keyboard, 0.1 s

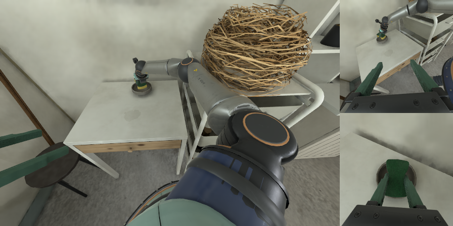R -206 445 697, -28 75 59, 90 -1 43, 40. L -270 228 118, 31 55 77, 90 8 -43, 80. Camera 527, 0 74 67, 100 0 0

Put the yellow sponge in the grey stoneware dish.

R> f6 w3 x2
